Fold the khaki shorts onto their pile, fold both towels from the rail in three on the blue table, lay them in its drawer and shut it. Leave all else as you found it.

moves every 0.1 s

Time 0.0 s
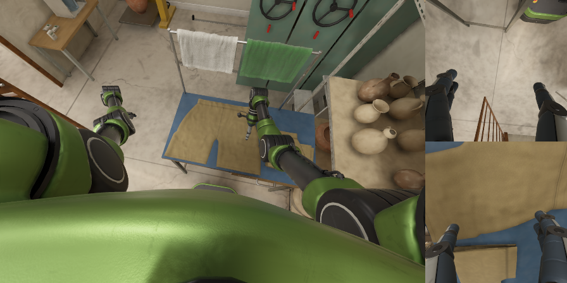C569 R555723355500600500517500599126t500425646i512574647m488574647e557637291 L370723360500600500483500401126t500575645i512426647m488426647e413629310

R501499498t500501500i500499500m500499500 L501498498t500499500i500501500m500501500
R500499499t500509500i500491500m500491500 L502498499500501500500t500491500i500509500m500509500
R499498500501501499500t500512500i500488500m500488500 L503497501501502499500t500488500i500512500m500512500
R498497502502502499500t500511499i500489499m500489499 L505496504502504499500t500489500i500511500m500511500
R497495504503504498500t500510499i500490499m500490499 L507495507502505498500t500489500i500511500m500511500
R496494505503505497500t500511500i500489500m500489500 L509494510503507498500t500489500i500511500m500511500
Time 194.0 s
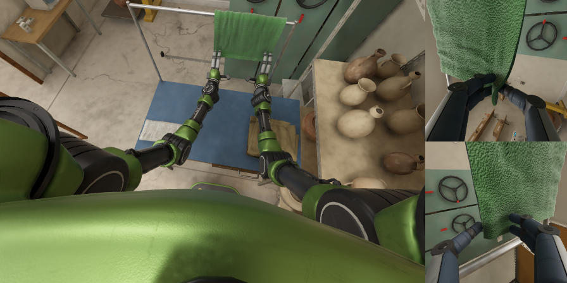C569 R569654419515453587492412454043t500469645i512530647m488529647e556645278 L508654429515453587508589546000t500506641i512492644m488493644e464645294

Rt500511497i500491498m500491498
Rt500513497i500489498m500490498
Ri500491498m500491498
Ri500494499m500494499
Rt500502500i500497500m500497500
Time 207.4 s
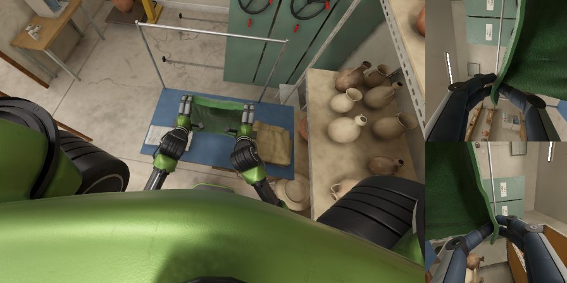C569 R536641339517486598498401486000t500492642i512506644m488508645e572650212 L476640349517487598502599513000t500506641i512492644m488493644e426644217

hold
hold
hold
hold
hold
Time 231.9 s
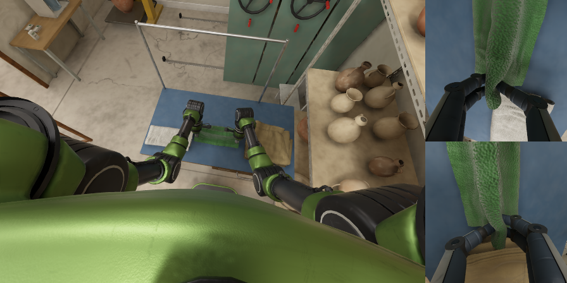C569 R538730345504596526516474595003t500492642i512513645m488512645e551650265 L478730356505596526484526405003t500507641i512487645m488487645e454652278

R501474502511500498500i500484493 L500474502511500499500
R501475503511500498500 L500475502511500498500
R501477505512500498500t500516492 L500476504512500498500
R501478506512500498500 L501478505512500498500
R501480506512500498500 L501480505512500498500
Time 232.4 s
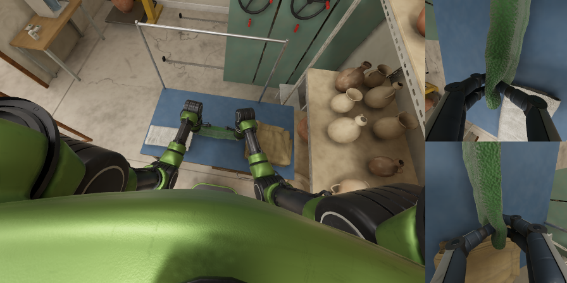C569 R539721347507591540515459590003t500493641i512513645m488512645e552653256 L479721358507591540484541410003t500507641i512487645m488487645e451654270

R501483506510500498500 L501484505511500498500
R501487505508500499500 L501487504509500499500m500516493
R501491503506500499500 L501491503506500499500
R501495502
Rm500484493
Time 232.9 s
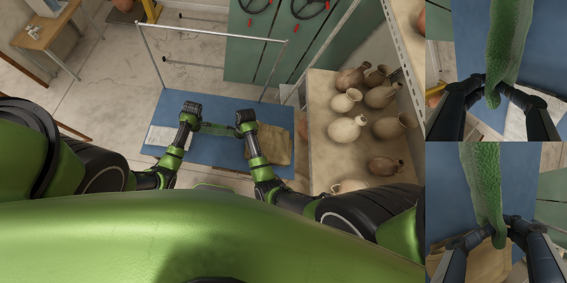C569 R539717349508587549515451586003t500493641i512513645m488512645e552654252 L479717360509587549485549414002t500507641i512487646m488487645e450654266

Rt500516492
hold
hold
Ri500483493
hold
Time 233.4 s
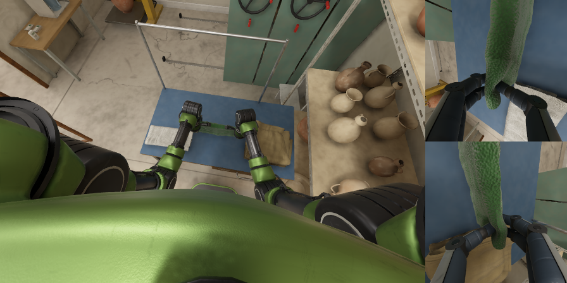C569 R539717349508587549515450586002t500493641i512513646m488512645e552654252 L479717360509587549485549414002t500507641i512487646m488487645e450654266

hold
hold
hold
R500501499501500500500 L499501499501500500500
R500503498502500500500 L499503498502500500500
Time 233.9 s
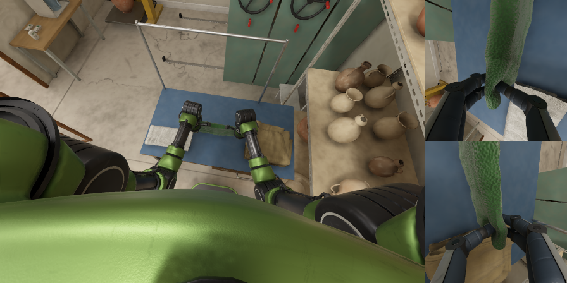C569 R539717349508587549515450585002t500493642i512513646m488512645e552654252 L479717360509587549485550415002t500507641i512487646m488487645e450654265

R500507496503500500500 L499507496503500500500
R499510494504500499500 L499510495505500500500
R499514492506500499500 L499514492506500499500
R499517491507500499500 L499517490507500499500
R499519488508500499500 L498519488507500499500
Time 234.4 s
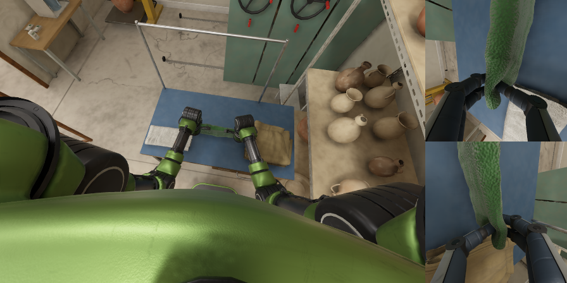C569 R539722347509583555514445582002t500493641i512513646m488512645e553654248 L479722358509583555486555418002t500507641i512487646m488487645e448655261

R498520485507500499500 L498520485507500499500
R497520483507500499500 L497520483507500499500
R497520481507500499500 L497520481507500499500
R497520480507500499500 L496520480507500499500
R497520479506500499500 L497520479507500499500
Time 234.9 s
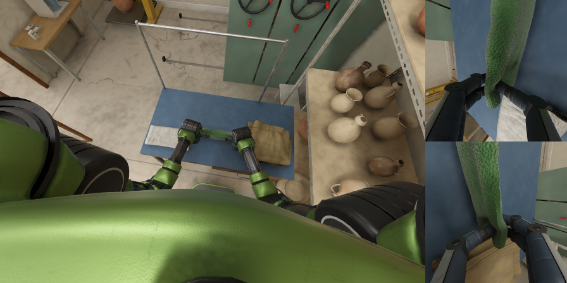C569 R537730341511578562513437577002t500493641i512513646m488512645e554655240 L477730352510578562486563423002t500506640i512486646m488487645e445655253

R497520478506500499500 L496520478506500499500
R497520478506500499500 L497520478506500499500
R497519476505500499500 L496519477505500499500
R497518476505500499500 L496518475505500499500
R496516474504500500500 L496516474505500499500
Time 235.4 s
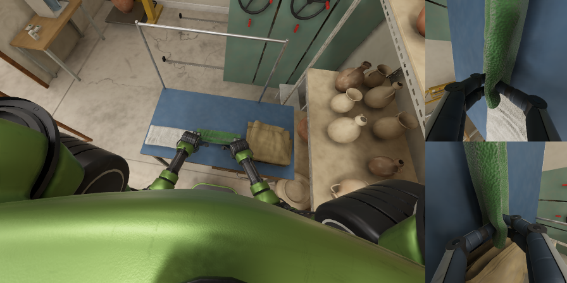C569 R536737333512573567512432572002t500493641i512513646m488512645e557655232 L476737343511573567488568428002t500506640i512486646m488487645e442654245

R496514473504500500500 L496514473504500499500
R496511474504500500500 L496511475504500499500
R497509477 L496508477
R497506482 L497506481
R498504486501499500500 L498504486
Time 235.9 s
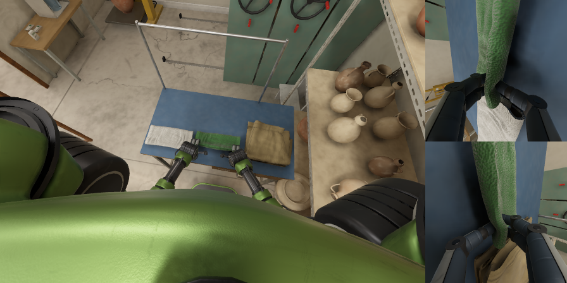C569 R535741325512570570512429569002t500493641i512513646m488512645e560654226 L475741335512570570488571431002t500506640i512486646m488487645e438653238

L498503492501500500500
L499501496
hold
hold
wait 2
R500500498499500500500t500511495i500486494m500487495 L500499499499500500500t500491496i500513494m500512495
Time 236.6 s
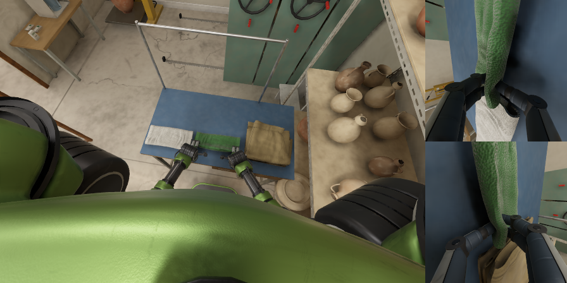C569 R534742323512570570512429569002t500493641i512513646m488512645e561654224 L474742334512570571488572431002t500506640i512486646m488487645e437652236

R500500498498500500500t500498501i500497498m500498499 L500499498497500500500t500503502i500503498m500502499
R500500497496500500500t500489504i500504500m500505501 L500499497496500501500t500512505i500496501m500495501
R500499496495500501500t500482504i500511501m500512501 L499499496495500501500t500519505i500490501m500489501
R499499495494500501500t500487503i500507501m500507501 L499499495494500501500t500514503i500493501m500493501
R499498494494500501500t500487501i500510501m500510501 L499499494493500501500t500513501i500490500m500490500
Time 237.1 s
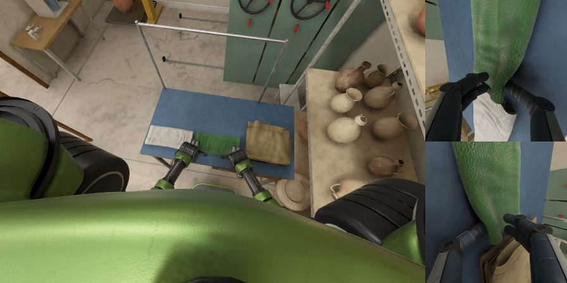C569 R534742322511574566512433573027t500477646i512521647m488521647e560654225 L474742332511574566488567427028t500524646i512479647m488478646e438652237

R498498493494500501500t500496500i500503500m500503500 L499498493494500501500t500504500i500496500m500496500
R499498492494500501500t500494500i500507500m500507500 L499498492494501501500t500505500i500493500m500494500
R498498490494500501500 L498498490494500501500m500496500
R498499488495500501500 L498499488495500501500
R498498487495500501500 L498498487496500501500i500499500
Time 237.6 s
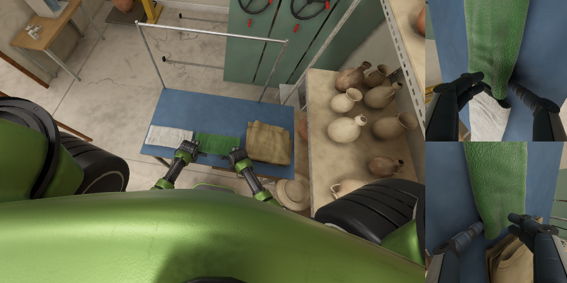C569 R534741319510579561513438578041t500470646i512528647m488528647e560654225 L474741329510579561487561422041t500530646i512471647m488472646e438653237

R498498487496500501500 L498498486496500500500
R498497486496500500500 L498497486496500500500
R498497486 L498496486
R498495486 L498495486
R498491487 L498491487
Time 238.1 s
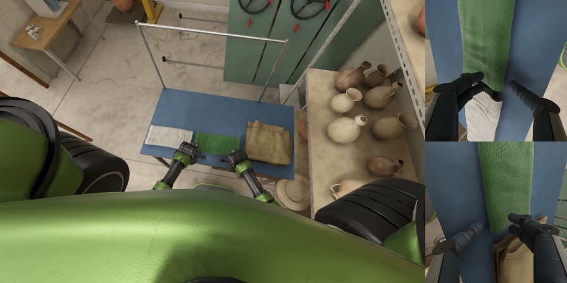C569 R533740313510582557513442580042t500470646i512529647m488529647e562654222 L473740324510582557486558420042t500530646i512471647m488471646e436652234

R498487487501500500500 L498487487501500500500
R498483487502500500500 L498483487502500500500
R498481487503500500500 L498481487503500500500
R498480488503500500500 L498481488503500500500
R499482489 L498482489503500500500
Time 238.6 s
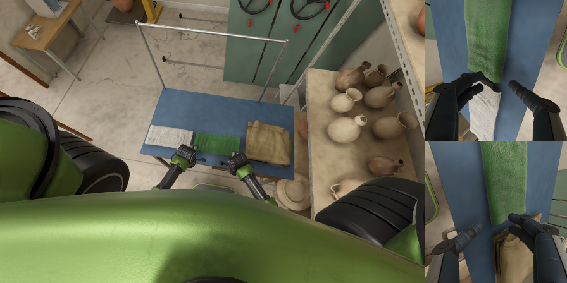C569 R532734309510580559513440579042t500470646i512529647m488529647e565652217 L472734319510580559486560421042t500530646i512471647m488471646e432650228

R499485492502500500500 L499485492
R499488494 L499488494
L500492497501500499500
L500496498
hold
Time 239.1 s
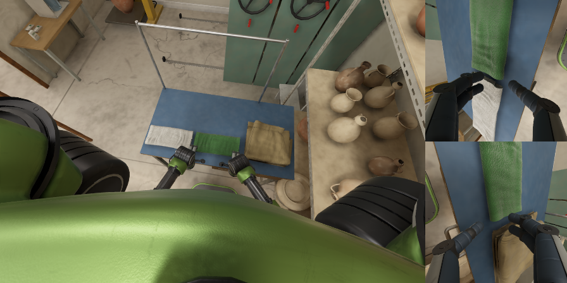C569 R532730307510579560513439578042t500470646i512529647m488529647e568651214 L472730317511579560487561422042t500530646i512471647m488471646e430648225

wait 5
R500500500
hold
hold
B497501500
B488502500
R500500499 B475504500
B461506500
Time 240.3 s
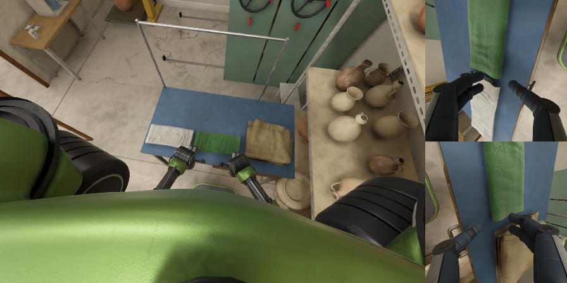C570 R531730305510580560513440578042t500470646i512529647m488529647e567651211 L471730316510579560487561422042t500530646i512471647m488471646e429648222

B450509500
B441510500
B436511499
B434511499
B436511500
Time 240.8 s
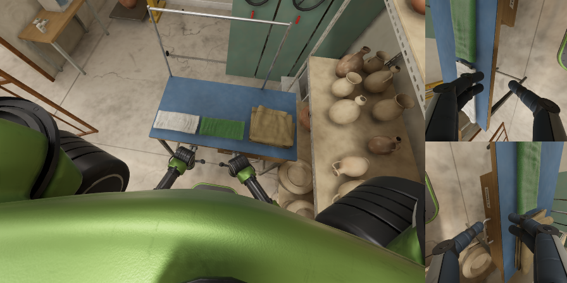C569 R532730307510579560513439578042t500470646i512529647m488529647e568651215 L472730318511579561487562422042t500530646i512471647m488471646e430648226

B440510500
B447509500
B457508499
B469506500
R501501503500500500500 B482503500
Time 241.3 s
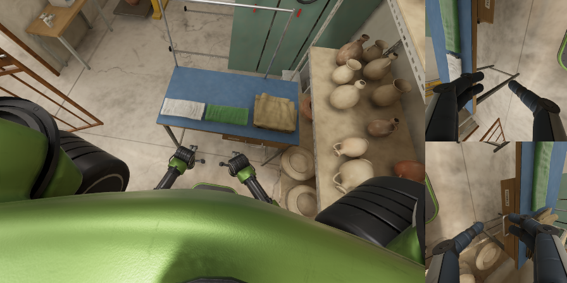C569 R532730308510579561513439578042t500470646i512529647m488529647e568651217 L472730319511579561487562423042t500530646i512471647m488471646e431648227

L501501504
hold
hold
hold
hold
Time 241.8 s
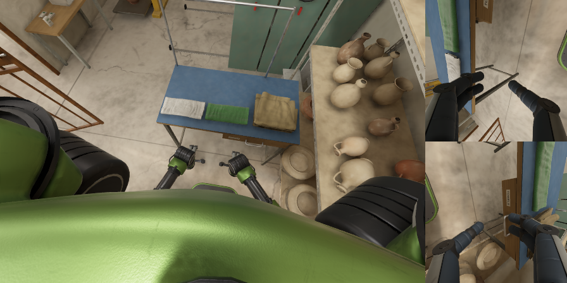C569 R531730306510579560513439578042t500470646i512529647m488529647e567651213 L471730317511579560487561422042t500530646i512471647m488471646e429648223

hold
hold
hold
hold
hold
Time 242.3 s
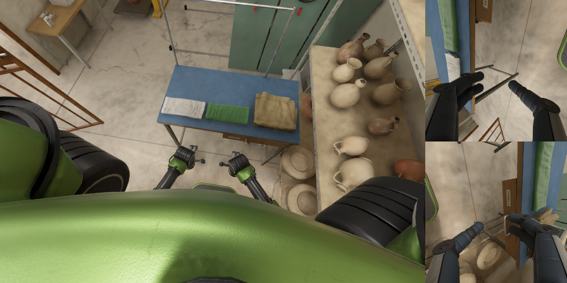C569 R532730307510579561513439578042t500470646i512529647m488529647e568651215 L472730317511579561487561422042t500530646i512471647m488471646e430648225

R503502501m500501500
R507503501501500500500i500501500
R513507502503500500500
R519510503504500499500t500499500m500501500
R525514506505500499500
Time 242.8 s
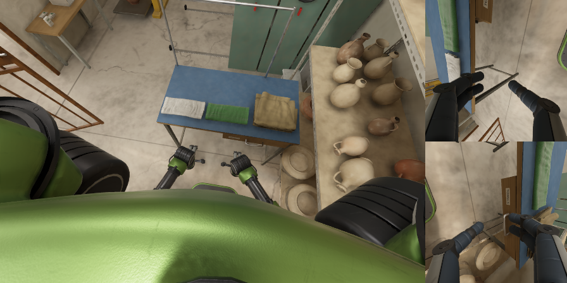C569 R535732308510578562513437577043t500470646i512530647m488530647e567651213 L472730317511579560487561422042t500530646i512471647m488471646e430648225

R529517509506500499500t500499500i500501500m500501500
R532520511507500499500
R533521512507500499500t500499500i500501500m500501500
R534522513507501498500
R533522514507501498500t500498500i500501500m500501500
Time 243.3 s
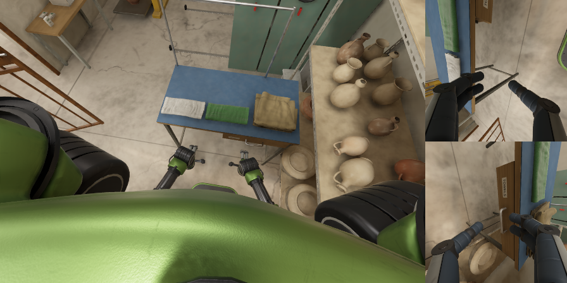C569 R547739312511572568512431571045t500468646i512531647m488531647e562651211 L472730317511579560487561422042t500530646i512471647m488471646e430648225

R532522515507501498500
R531523515507500499500i500501500m500501500
R529523516507500499500i500501500m500501500
R528524517508500499500i500501500m500501500
R527523519508500498500m500501500
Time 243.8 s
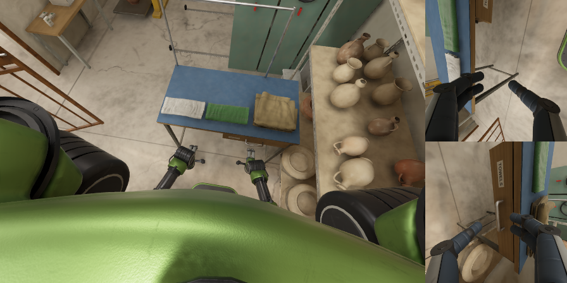C569 R559748319512565575511424564048t500467646i512532647m488532647e556652215 L472730317511579560487561422042t500530646i512471647m488471646e430648225

R526524519508500498500t500499500i500501500m500501500
R525524521507501498500m500501500
R523524521507501499500t500499500i500502500m500501500
R520522519506501499500m500501500
R517518517506500499500t500499500m500501500
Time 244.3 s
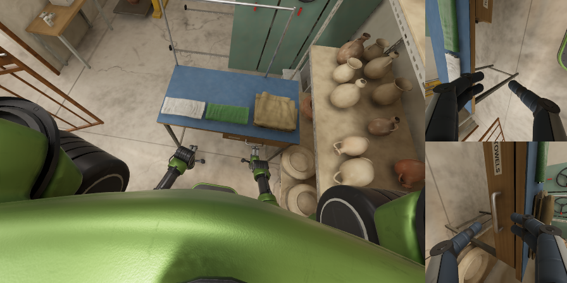C569 R568758327514557581510418556050t500466646i512533647m488533647e554654227 L472730317511579560487561422042t500530646i512471647m488471646e430648225

R513514513m500501500
R509510509503500499500
R506506505
hold
R501500501
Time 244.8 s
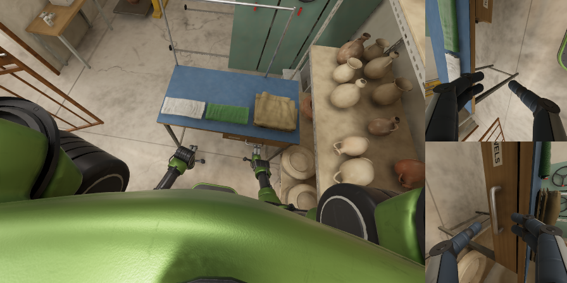C569 R572762330514553583509415552051t500466646i512534647m488533647e555655234 L472730317511579560487561422042t500530646i512471647m488471646e430648225

hold
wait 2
R500501500t500501500i500499500m500499500
R501503502t500505499i500496499m500496499
R501505504t500504500i500496500m500496500
R502507506t500505500i500495500m500495500
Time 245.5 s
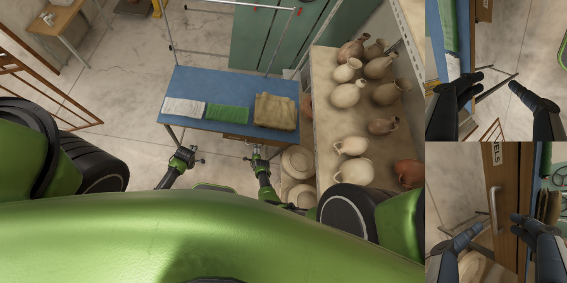C569 R572762331514553583509415552046t500468645i512532646m488531646e555655236 L472730317511579560487561422042t500530646i512471647m488471646e430648225

R502509508t500505500i500495500m500496500
R503510510t500505500i500495500m500495500
R503511511t500505500i500495500m500495500
R503511512t500505500i500495500m500495500
R502510512t500504500i500495500m500495500
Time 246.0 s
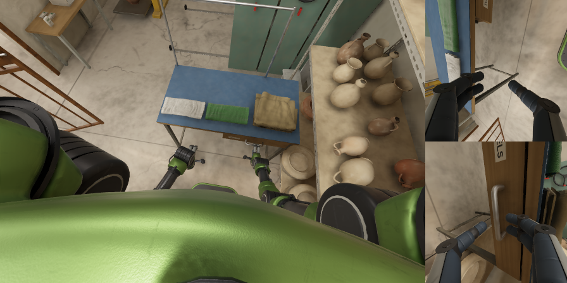C569 R573766335514553583509415552031t500476646i512524647m488524646e557655245 L472730317511579560487561422042t500530646i512471647m488471646e430648225

R502510512t500506498i500496499m500496499
R502509513t500512496i500491498m500491498
R502509513t500501500i500499500m500499500
R502508513t500503500i500497500m500497500
R502507512t500496502i500501501m500501501
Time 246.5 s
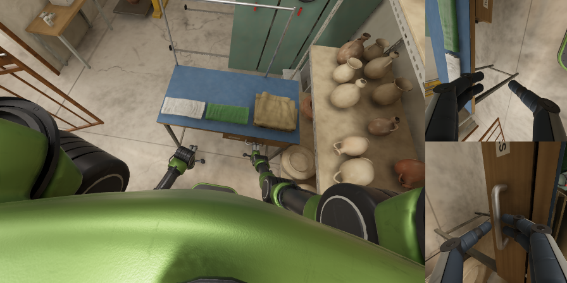C569 R574770340514553584509415552018t500483644i512518646m488518646e559653258 L472730317511579560487561422042t500530646i512471647m488471646e430648225

R502505510t500500501i500499500m500499500
R501503507t500498502i500501501m500500501e509483549
Rt500499501e507485538
hold
R500499499
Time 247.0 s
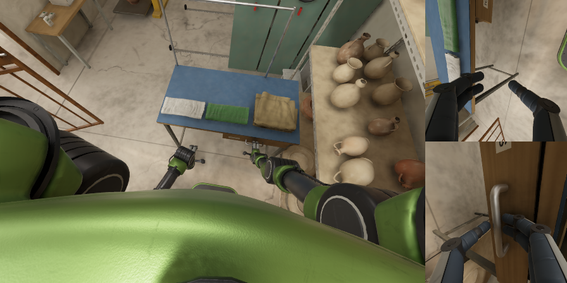C569 R575772343514553583509415552020t500482646i512519647m488518647e562647273 L472730317511579560487561422042t500530646i512471647m488471646e430648224

Rt500501500i500499500m500499500e501498503
Rt500505499i500496499m500497499
Rt500502500i500497500m500498500
Rt500503499i500497499m500497499
Rt500499500i500499500m500499500
